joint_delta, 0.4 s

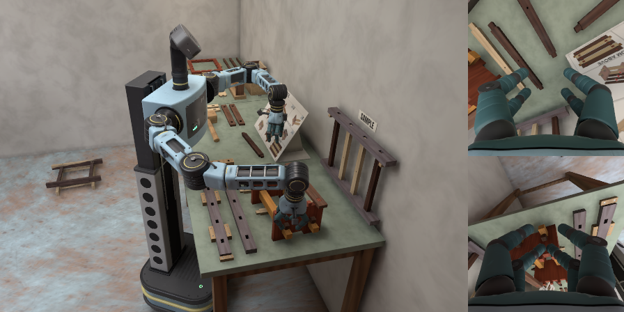R joints 83 42 -73 54 -88 97 -4, 583 -323 195, -6 21 -98, -96 -29 0, 35, tips 18 -25 131, 19 25 131, -19 8 131, -19 -8 131. L joints 86 69 -85 124 -90 90 144, 399 241 186, 1 -3 -100, 3 100 -3, 51, tips 19 34 131, 19 -33 131, -19 -33 131, -19 34 131. Torso joints 715. Base. Camera 702 -1229 1010, -28 80 -53, 95 33 0

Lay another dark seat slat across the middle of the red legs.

R500499500499499500500499i500500500m500501500r500501501 L457813492612492450581500t500500500i500500500m500500500r500500500 B500500500
